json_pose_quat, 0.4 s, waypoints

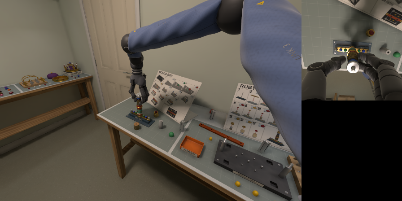R 827 104 1001, -1 0 -100, -55 -84 1, 32, tips 0 -28 176, 15 26 178, -15 26 178. Base. Head 2 28. Camera 148 1 1365, 88 3 -47, 3 -100 0
{"arm": {"position": [0.827, 0.104, 1.001], "rotation": [0.002, 0.958, -0.287, -0.005], "gripper": 0.032, "thumb": [0.000, -0.028, 0.176], "index": [0.015, 0.026, 0.178], "middle": [-0.015, 0.026, 0.178]}, "base": [0.000, 0.000, 0.000], "head": [0.034, 0.488]}

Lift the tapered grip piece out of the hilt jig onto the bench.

{"arm": {"rotation": [0.002, 0.959, -0.282, -0.003], "gripper": 0.021, "thumb": [0.000, -0.023, 0.176], "index": [0.015, 0.021, 0.178], "middle": [-0.015, 0.021, 0.178]}, "head": [0.039, 0.486]}
